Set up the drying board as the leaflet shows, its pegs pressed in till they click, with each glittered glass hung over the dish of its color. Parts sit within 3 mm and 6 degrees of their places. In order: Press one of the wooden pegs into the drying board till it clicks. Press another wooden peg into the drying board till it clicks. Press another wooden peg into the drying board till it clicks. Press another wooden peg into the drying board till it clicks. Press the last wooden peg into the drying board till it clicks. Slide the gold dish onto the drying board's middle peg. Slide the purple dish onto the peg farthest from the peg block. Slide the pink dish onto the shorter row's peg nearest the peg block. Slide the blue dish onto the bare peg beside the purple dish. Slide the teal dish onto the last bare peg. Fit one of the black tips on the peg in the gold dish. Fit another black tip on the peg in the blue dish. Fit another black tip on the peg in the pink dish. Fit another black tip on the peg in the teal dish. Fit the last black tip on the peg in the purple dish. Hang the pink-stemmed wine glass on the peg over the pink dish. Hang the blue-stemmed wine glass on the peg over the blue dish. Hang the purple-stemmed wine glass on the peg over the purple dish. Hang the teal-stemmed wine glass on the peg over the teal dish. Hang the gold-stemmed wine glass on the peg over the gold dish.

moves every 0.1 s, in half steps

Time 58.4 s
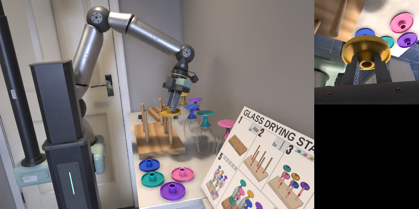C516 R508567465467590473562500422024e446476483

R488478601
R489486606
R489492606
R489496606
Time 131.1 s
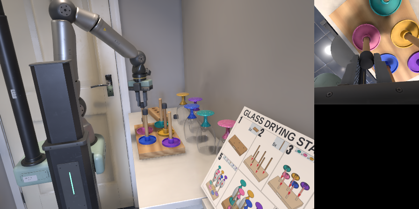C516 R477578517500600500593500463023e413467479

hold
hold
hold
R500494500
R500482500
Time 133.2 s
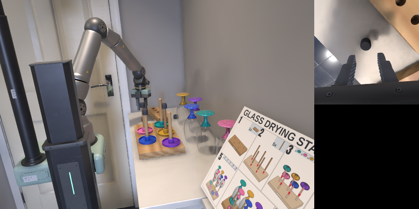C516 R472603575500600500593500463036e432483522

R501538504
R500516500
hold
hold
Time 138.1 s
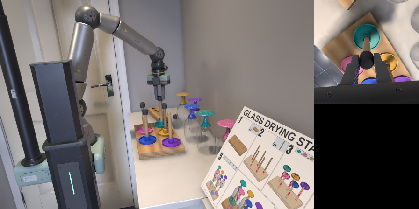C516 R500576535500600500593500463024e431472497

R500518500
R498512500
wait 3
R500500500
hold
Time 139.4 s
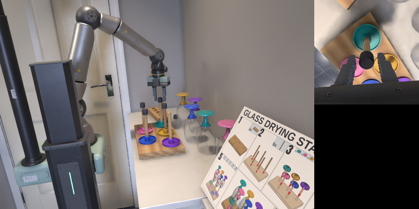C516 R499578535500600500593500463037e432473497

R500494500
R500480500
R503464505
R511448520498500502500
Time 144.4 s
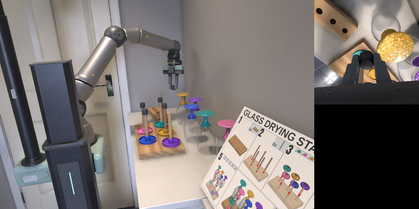C516 R519568560492598482591500459023e451491521

R486480398500508500500
R486486398500508502500
R486486398500508500500
R488488399498508500500
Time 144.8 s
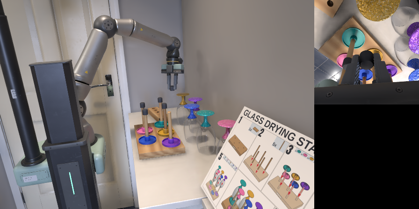C516 R516564538491598483588500453023e444481508

R486486398498508500500
R486486398500508500500
R486486398500506502500
R488488397500508502500
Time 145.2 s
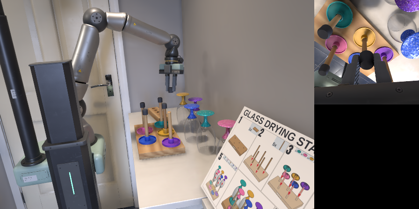C516 R513561515490598483586500449023e438475497

R486488398498508500500
R486486398498508500500
R486490400500508500500
R489496405500508500500
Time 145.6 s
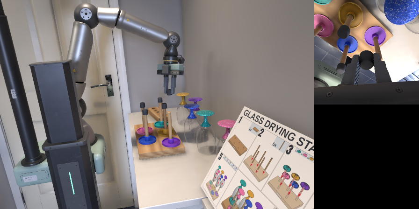C516 R510559492489598484582500443023e432471488

R490502413500506500500
R491512440
R495518465498502500500
R498512486498502500500
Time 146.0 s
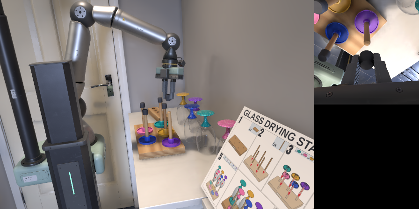C516 R508561478488598484581500441023e431470485

hold
hold
hold
R500518500
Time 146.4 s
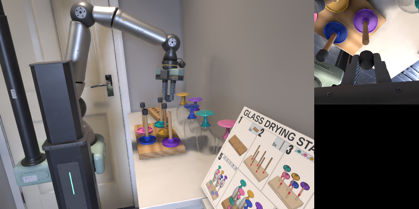C516 R508562478488598484580500440023e431470485

R500536500
R500546502
R500546502
R500536500
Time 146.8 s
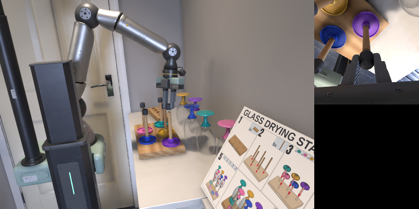C516 R508572478488598484580500440023e434471487

R500524500
R498520500
R500520500
R500520500
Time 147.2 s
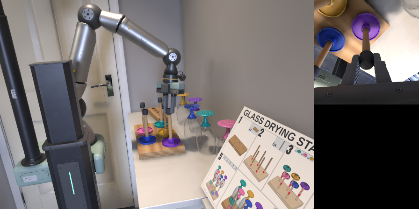C516 R508576478488598484580500440023e437472488

R500518500
R500510500
hold
R498504500
hold
R500500500
hold
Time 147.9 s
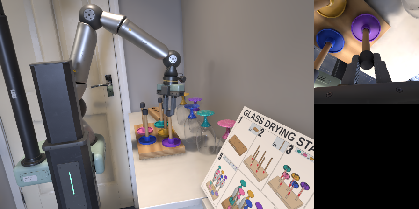C516 R508578478488598484580500440023e438473488

hold
hold
R500500500500500500514
hold
hold
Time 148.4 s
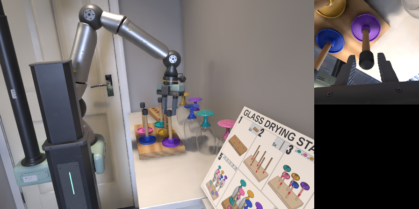C516 R508578478488598484580500440037e438473488

R500488500
R500472500500500500540
R509454493502504498540
R521440483505508497525
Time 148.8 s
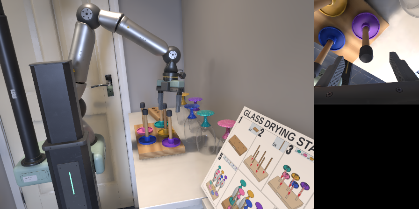C516 R509572477489598485580500439077e435472487

R544454465507516493500
R569480448511526492500
R585498439514530488500
R586502433512530486500
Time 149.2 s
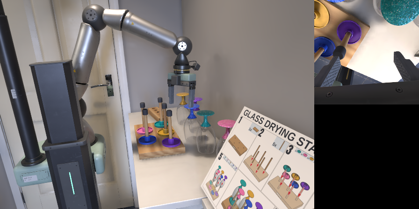C516 R522566467493600494568500426092e443475485

R586502433511530483500
R588506433511532483500
R588504431511532483500
R588504431509532481500
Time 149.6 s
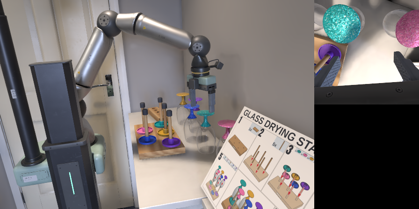C516 R542566452504600503548501413092e458482481

R585506435507530481500
R579510438505528483500
R560516455504522486500
R535522473504512490500
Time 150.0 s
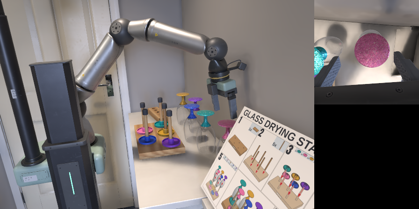C516 R558569439517598506529500404092e469490475

R516516490
R505508497498502498500
hold
R500500500500500500500
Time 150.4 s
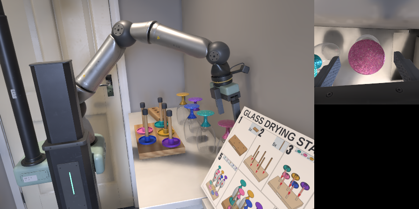C516 R560571438519598505527500404092e470491474

hold
hold
R500508502
R500518500
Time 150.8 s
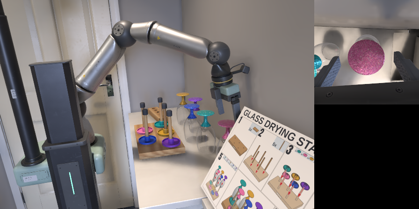C516 R560572438519598505527500404092e471492474

R500530500
R498540500
R500538500
R500530500
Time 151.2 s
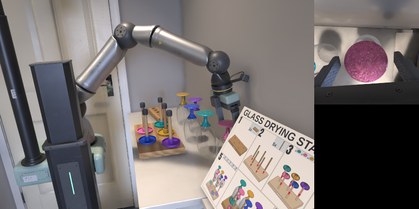C516 R560579438519598506527500404092e472493474

R500516500
R500504500
hold
R500500500500500500473
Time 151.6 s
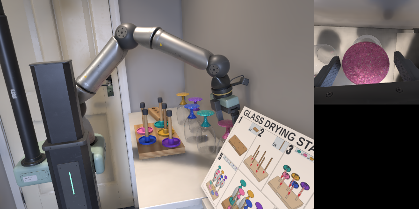C516 R560581438519598506527500404092e473494474

hold
hold
hold
R500494500
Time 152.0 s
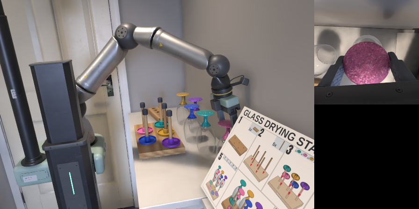C516 R560581438519598506527500404071e473494474

R500480500500500500492
R500456500
R500428500
R500410500
